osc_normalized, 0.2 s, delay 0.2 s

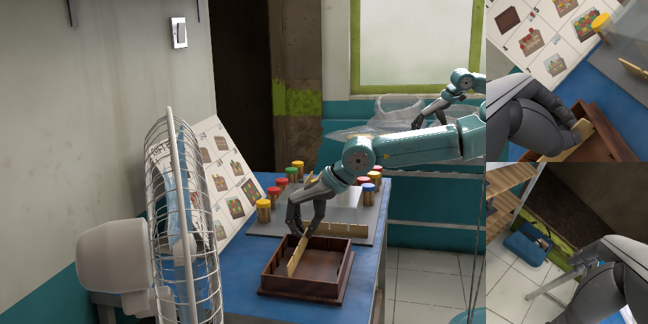R 316 -332 869, -6 0 -100, 100 0 -6, 96, tips 15 -12 123, 21 106 124, 4 106 125. L 525 579 845, 7 5 -100, -100 -5 -7, 0, tips 15 -40 124, 21 -53 125, 4 -53 125. Base. Camera 222 1514 1300, 41 -87 -28, -91 -41 -6

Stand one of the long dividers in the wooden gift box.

[0.000, 0.000, 0.000, 0.000, 0.000, 0.000, -1.00, 0.000, 0.000, 0.000, 0.000, 0.000, 0.000, 0.000, 0.000, 0.000, 0.000, 0.001, -0.073, 0.000, 0.000, 0.000, 1.00, 0.000, 0.000, 0.000, 0.000, 0.000, 0.000, 0.000, 0.000, 0.000, 0.000, 0.000, 0.000]
